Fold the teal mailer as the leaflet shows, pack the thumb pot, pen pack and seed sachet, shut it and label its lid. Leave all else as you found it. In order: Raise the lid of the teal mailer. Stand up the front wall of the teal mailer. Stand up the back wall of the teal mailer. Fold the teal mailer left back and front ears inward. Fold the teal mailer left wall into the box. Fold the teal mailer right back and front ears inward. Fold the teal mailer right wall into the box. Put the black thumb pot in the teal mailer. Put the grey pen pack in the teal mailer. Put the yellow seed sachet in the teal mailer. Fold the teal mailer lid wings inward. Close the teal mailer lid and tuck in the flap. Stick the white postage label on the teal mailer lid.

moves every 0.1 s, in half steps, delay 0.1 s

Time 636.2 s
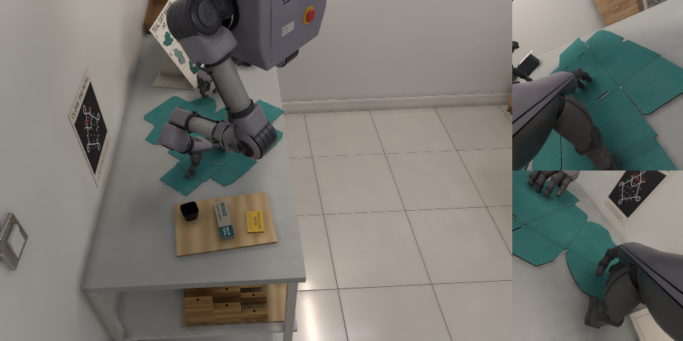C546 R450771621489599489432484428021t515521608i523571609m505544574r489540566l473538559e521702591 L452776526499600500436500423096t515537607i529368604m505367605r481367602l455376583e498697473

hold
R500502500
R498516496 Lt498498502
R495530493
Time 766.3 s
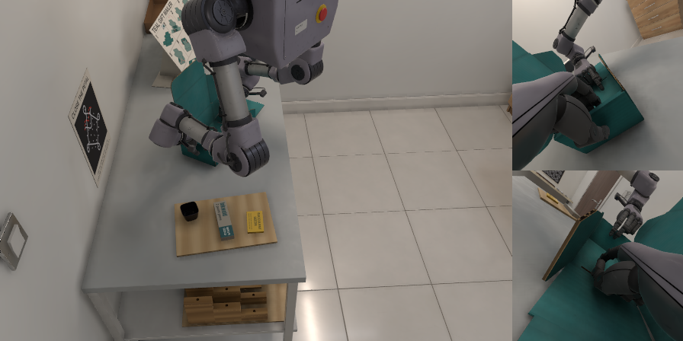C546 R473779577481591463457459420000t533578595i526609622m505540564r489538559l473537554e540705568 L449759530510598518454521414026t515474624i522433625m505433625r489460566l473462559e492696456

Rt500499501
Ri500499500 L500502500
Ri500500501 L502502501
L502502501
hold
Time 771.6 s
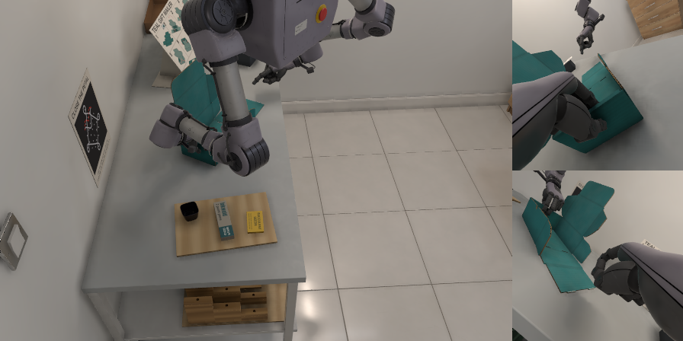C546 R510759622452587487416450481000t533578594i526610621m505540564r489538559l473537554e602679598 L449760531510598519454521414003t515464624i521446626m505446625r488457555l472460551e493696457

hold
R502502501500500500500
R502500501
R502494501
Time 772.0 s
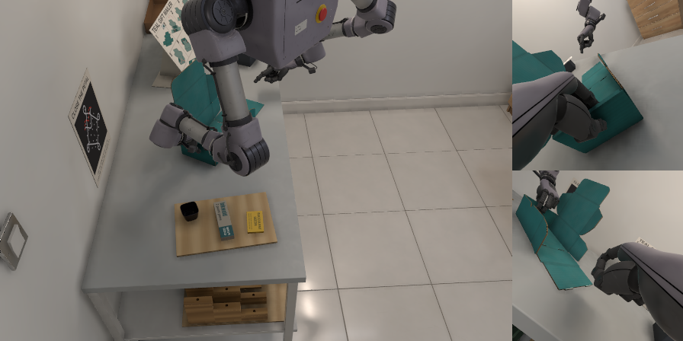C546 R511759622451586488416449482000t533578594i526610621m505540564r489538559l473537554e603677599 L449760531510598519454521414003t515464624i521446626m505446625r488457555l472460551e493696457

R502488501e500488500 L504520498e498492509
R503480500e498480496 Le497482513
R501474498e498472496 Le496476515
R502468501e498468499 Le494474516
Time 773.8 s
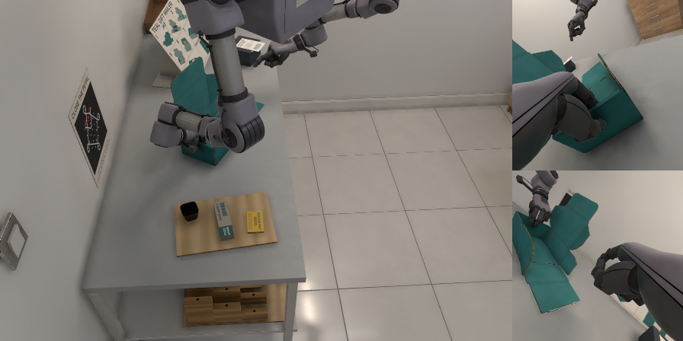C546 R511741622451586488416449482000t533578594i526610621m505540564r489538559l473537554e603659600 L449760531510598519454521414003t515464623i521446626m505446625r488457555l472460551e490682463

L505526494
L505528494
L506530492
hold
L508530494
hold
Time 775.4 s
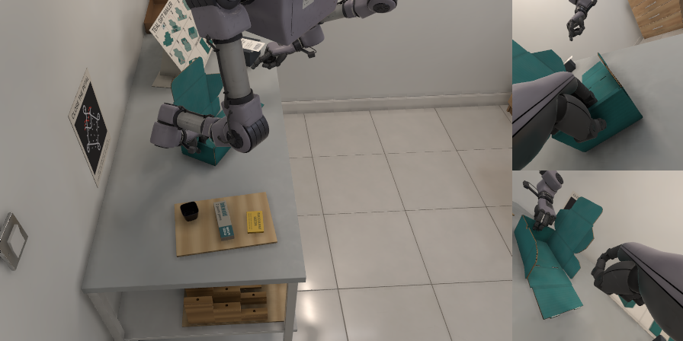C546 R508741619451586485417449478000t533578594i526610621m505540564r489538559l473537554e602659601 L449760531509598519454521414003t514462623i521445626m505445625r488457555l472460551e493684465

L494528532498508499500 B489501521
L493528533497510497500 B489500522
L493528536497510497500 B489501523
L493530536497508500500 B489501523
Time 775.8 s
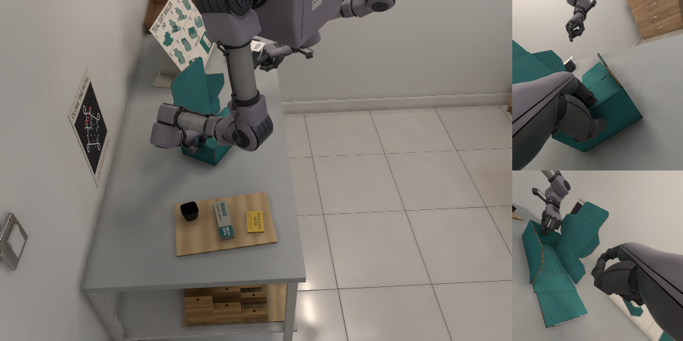C546 R506741615452586482418449472000t533578594i526610621m505540564r489538559l473537554e600659603 L449760531510598519454521414003t515462623i521445626m505445625r488457555l472460551e495686469

L494528535497508500500 B489501522
L493528533498510499500 B489501521
L494528532498508499500 B489501520
L495528527497506500500 B490501519
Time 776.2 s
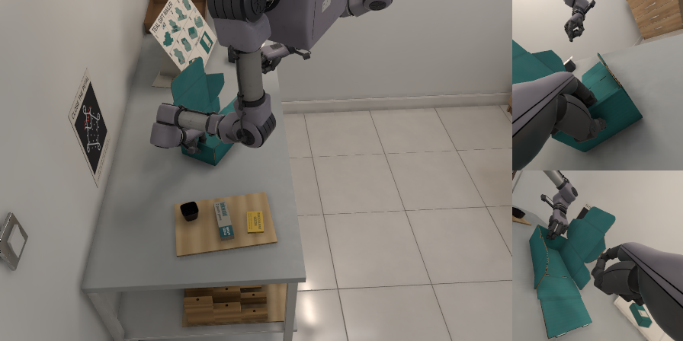C546 R503741611454586479420449467000t533578594i526610621m505540564r489538559l473537554e598659605 L449761531510598519454522414003t515462623i521445626m505444625r488457555l472460551e498687473

L497528526497508500500 B491500518
L499528520497508497500 B493500515
L501528517 B494501512
L503528513498502499500 B495501509
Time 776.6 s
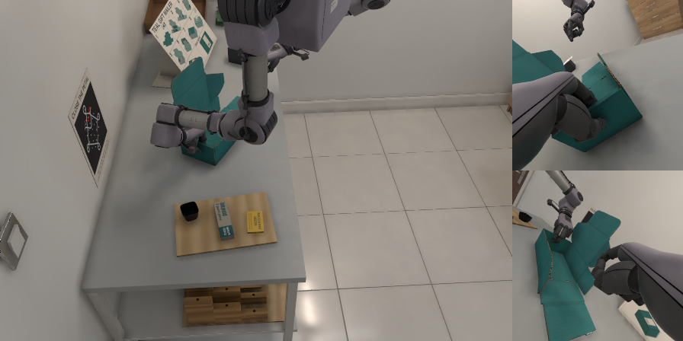C546 R501741608455586476422449463000t533578594i526610621m505540564r489538559l473537554e597659607 L449761531510598519454521414003t515462623i521445626m505444625r488457555l472460551e499687476

L505528507497504500500 B496500507
L506528502 B498500504
hold
hold
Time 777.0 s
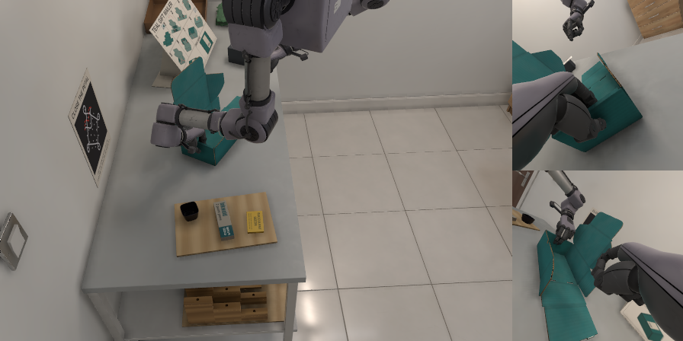C546 R501741606455586476423449462000t533578594i526610621m505540564r489538559l473537554e596659608 L449761531509598519454521414003t515462623i521445626m505444625r488457555l472460551e499687478

hold
L504504501500500500500
L506506500
L506512500500500497500
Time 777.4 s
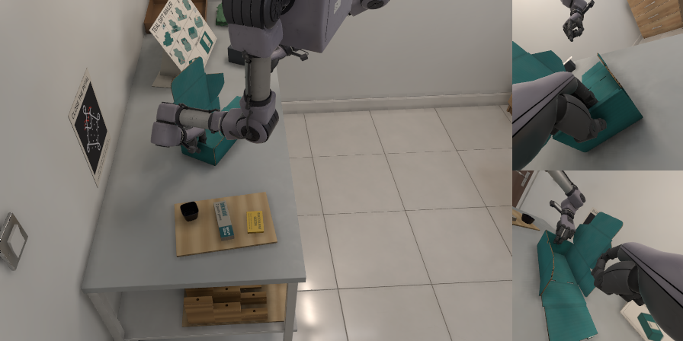C546 R501741607455586476423449462000t533578594i526610621m505540564r489538559l473537554e596659608 L449760531509598519453521414003t514463623i521445626m505445625r488457555l472460551e500687478

L505514497
L505514497498500499500
hold
hold
R473508485503508500500
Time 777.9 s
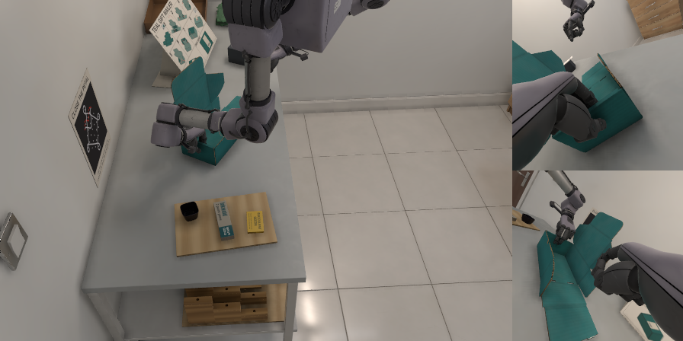C546 R501741607455586476423449462000t533578594i526610621m505540564r489538559l473537554e596659608 L449760531509598519454521414003t514462623i521445626m505445625r488457555l472460551e499687478

R445516469504516498500
R425516455503522500500
R424510457502522501500
R439506480500516500500
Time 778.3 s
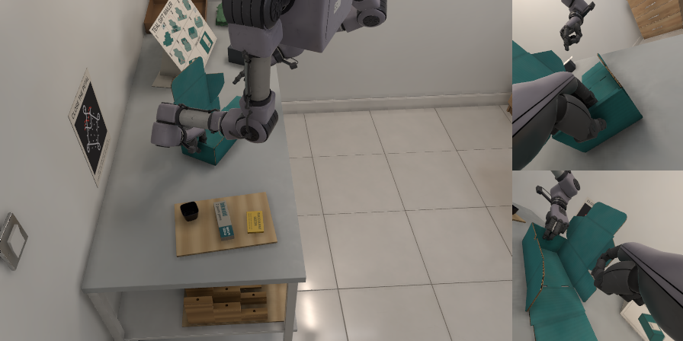C546 R489744600453586483419450470000t533578594i526610621m505540564r489538559l473537554e593668595 L449760531509598519454521414003t514462623i521445626m505445625r488457555l472460551e499687478

R454502508
R468500528
R473500532
R474502531
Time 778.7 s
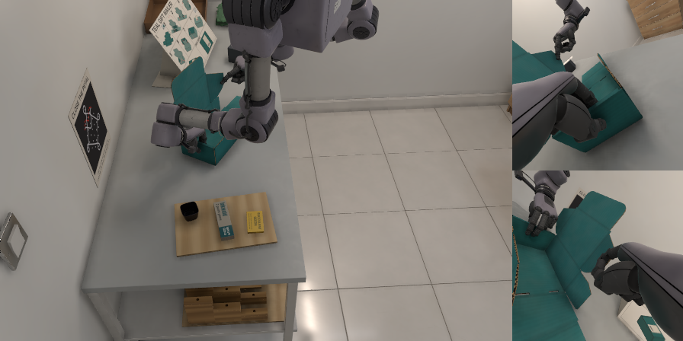C546 R479744602452587485417450475000t533578594i526611621m505540564r489538559l473537554e586675587 L449760531509598519454521414003t514462623i521445626m505445625r488457555l472460551e499687478

R471500525
R468500520
R468500513
R479500506i500501499
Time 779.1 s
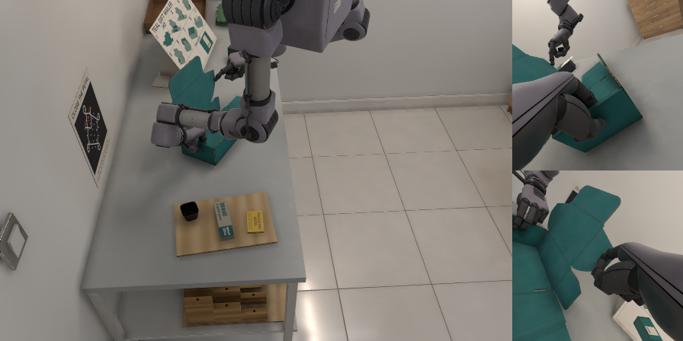C546 R472744607452587485417450474000t533578594i526610622m505540564r489538559l473537554e579677590 L449760531509598519454521414003t514462623i521445626m505445625r488457555l472460551e499687478

R500500500
R536504491501500498500
R567504486503494497500
R580508507502482494500
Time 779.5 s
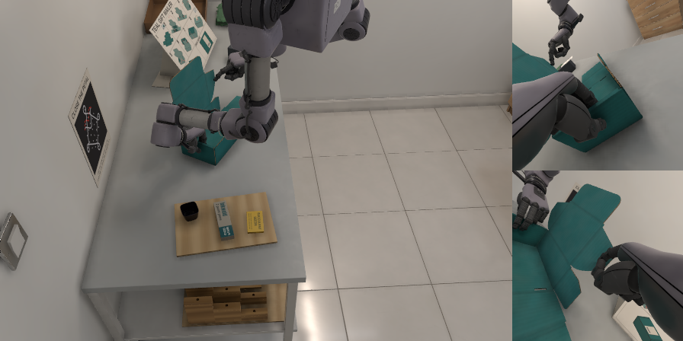C546 R475745606453587485417451473000t533578594i527611621m505540564r489538559l473537554e580677590 L449760531510598519454521414003t514462623i521445626m505445625r488457555l472460551e499687478

R577512536503470490500
R575514550505464488500i500499500
R571514546503466490500
R542508530502478494500
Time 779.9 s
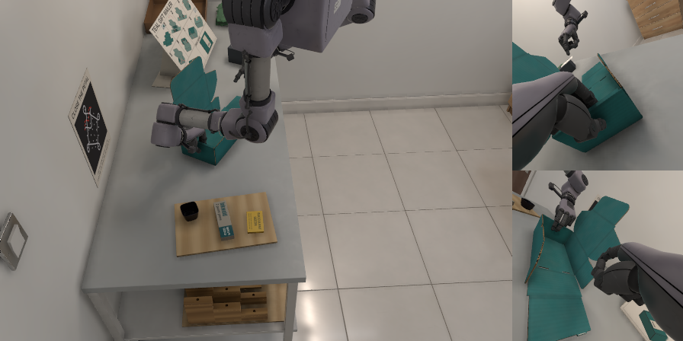C546 R492747613463591479422458454000t533578594i526610621m505540564r489538559l473537554e586669603 L449760531509598519454521414003t514462623i521445626m505445625r488457555l472460551e499687478

hold
hold
R501500498
R499506502501498498500
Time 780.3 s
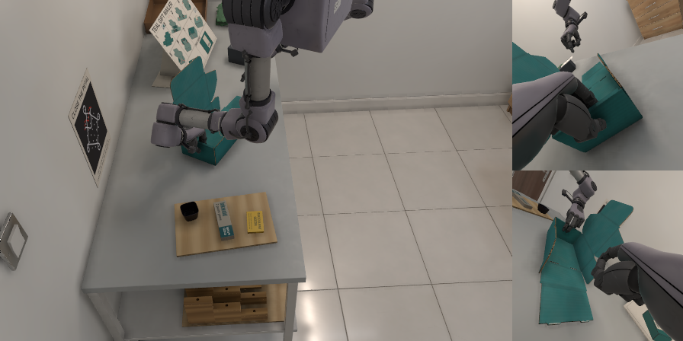C546 R496748615466591477424459449000t533578594i526610621m505540564r489538559l473537554e585667608 L449760531509598519454521414003t514462623i521445626m505445625r488457555l472460551e499687478

R477536512508486491500
R452566520513472485500
R434574520513468482500
R429568522510470485500
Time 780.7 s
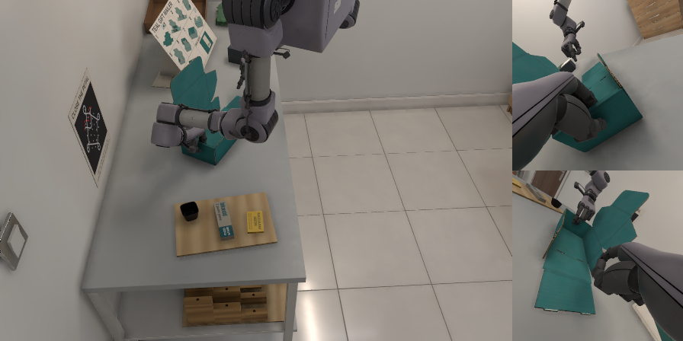C546 R489758618475595479430468437000t533578594i526610621m505540564r489538559l473537554e573674605 L449760531509598519454521414003t514462623i521445626m505445625r488457555l472460551e499687478

R421552520508476491500
R416540516504484495500
R423532492
R436526467501500498500
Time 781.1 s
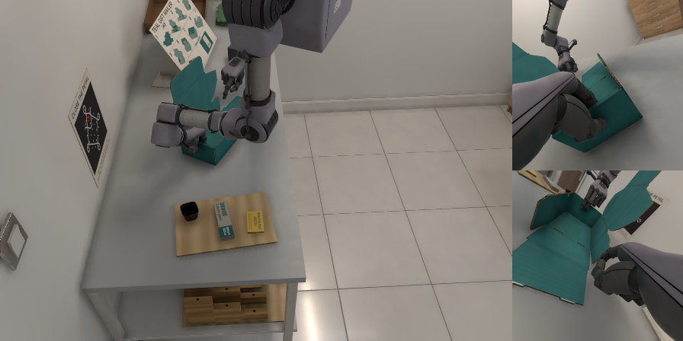C546 R472769622483596479439473426000t533578594i526610621m505540564r489538559l473537554e537679605 L449760531509598519454521414003t514462623i521445626m505445625r488457555l472460551e499687478

R476522457501508498500
R520510464503516500500
R554504464503522497500
R558496460503526497500i500499501
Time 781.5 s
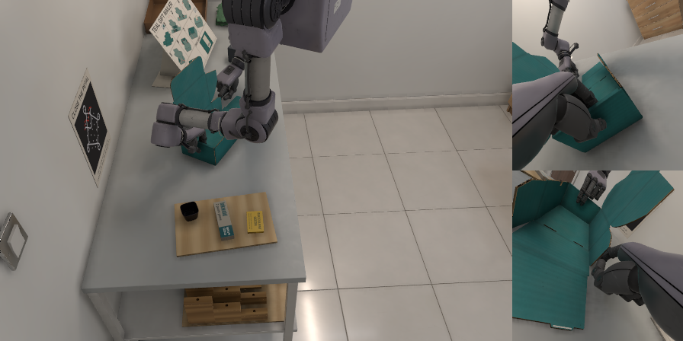C546 R470772614483597482433475430000t533578594i526610621m505540564r489538559l473537554e535681600 L449760531509598519454521414003t514462623i521445626m505445625r488457555l472460551e499687478

R554488446504526495500
R549482429505526494500
R525484414503526500500i500501500
R502490405498526506500
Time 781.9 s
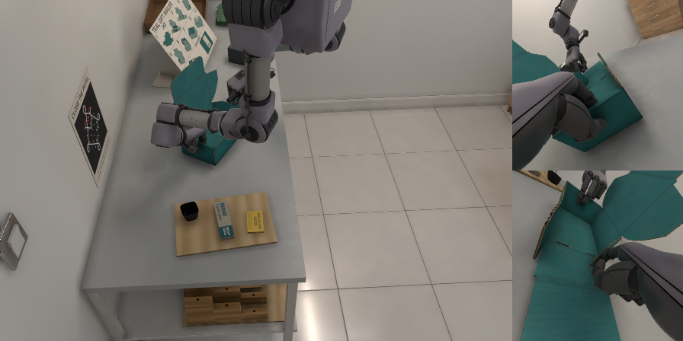C546 R480769602484598488420480444000t533578594i526608622m505540564r489538559l473537554e559684586 L449760531510598519454521414003t514462623i521445626m505445625r488457555l472460551e499687478

R471504410493528512500i500504499
R445516425491530516500
R442518454495524512500
R451514477498516506500i500503499
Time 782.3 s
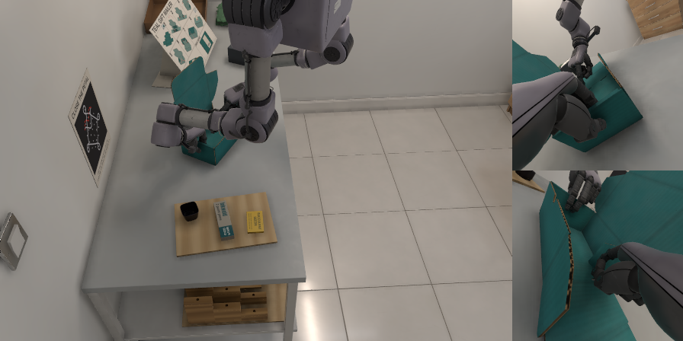C546 R472771584473596488412470463000t533578594i526609622m505540564r489538559l473537554e563686568 L449760531510598519454521414003t514462623i521445626m505444625r488457555l472460551e499687478

R471506497i500504498
hold
R500500500
Ri500502499
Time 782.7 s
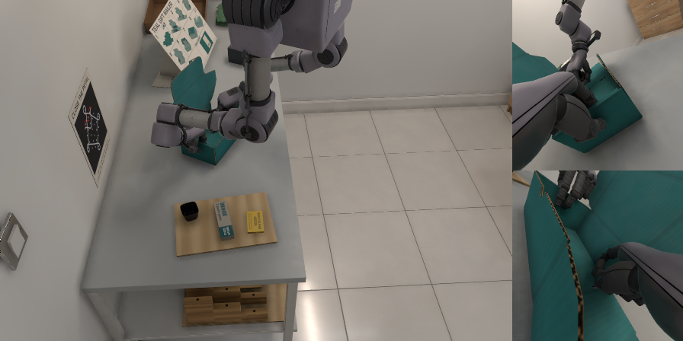C546 R467772582471595489411469467000t533578594i527611621m505540564r489538559l473537554e558686565 L449760531509598519454521414003t514462623i521445626m505445625r488457555l472460551e499687478

hold
R502500501
R528494508503494497500i500502499
R560486516504486493500i500501499
R568480534503478490500
R551476554505474488500i500499500
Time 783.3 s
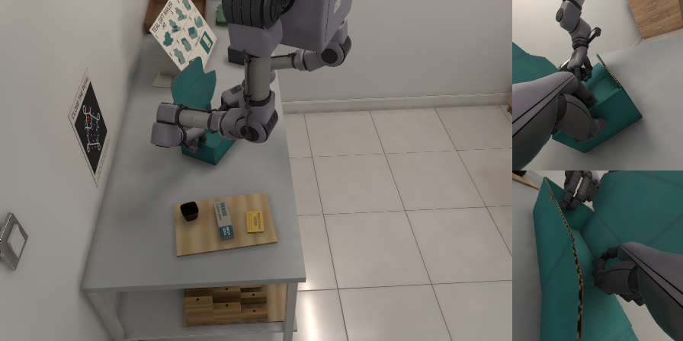C546 R473771584474596489412472462000t533578594i527612620m505540564r489538559l473537554e563686567 L449760531509598519454521414003t514462623i521445626m505445625r488457555l472460551e499687478

R530474570505474491500i500499501
R515476575502474494500
R505484554501482496500i500499501
R502494520
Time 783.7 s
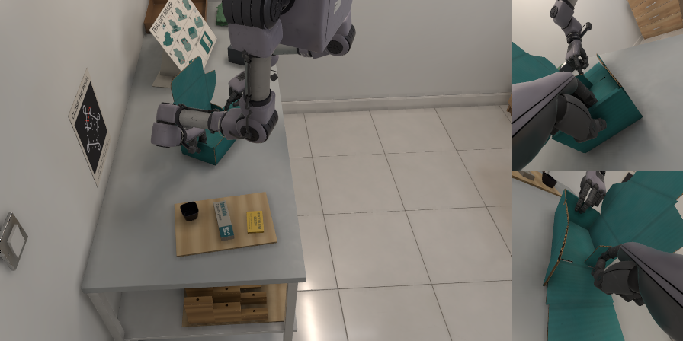C546 R481765598482598488419479445000t533578594i527611621m505540564r489538559l473537554e566684581 L449760531509598519454521414003t515462623i521445626m505445625r488457555l472460551e499687478

hold
hold
hold
hold
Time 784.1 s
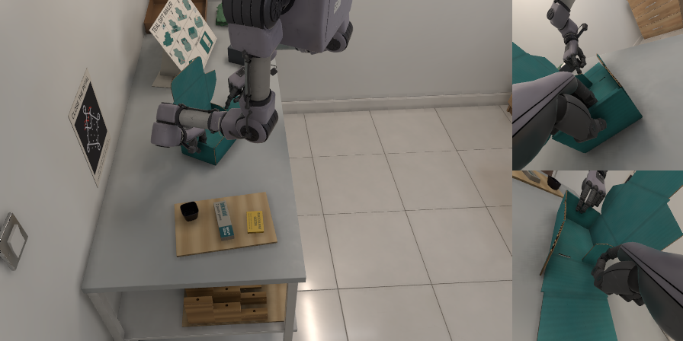C546 R481764601483598488421480442000t533578594i526610621m505540564r489538559l473537554e565684584 L449760531509598519454521414003t515462623i521445626m505445625r488457555l472460551e499687478

hold
R503500497
hold
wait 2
R527510536500494500500
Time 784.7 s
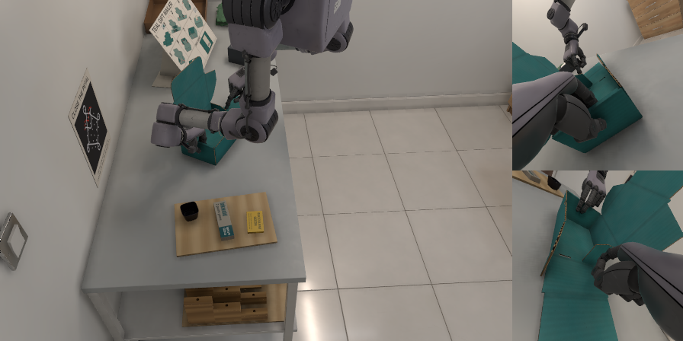C546 R481764600483598488421480442000t533578594i526610621m505540564r489538559l473537554e565684583 L449760531509598519454521414003t515462623i521445626m505445625r488457555l472460551e499687478

R552518565500488500500
R574516552500488500500
R584514508500492500500
R592514478500492500500
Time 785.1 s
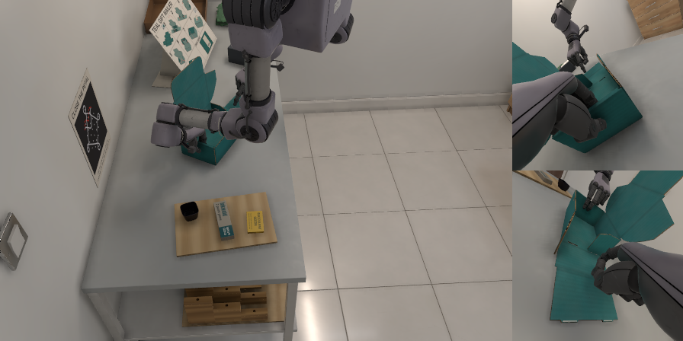C546 R490767610484598487425479437000t533578594i526610621m505540564r489538559l473537554e568681593 L449760531509598519454521414003t515462623i521445626m505445625r488457555l472460551e499687478

R589512463500492500500
R578514445498494499500
R556516437498494499500
R501512449500494500500
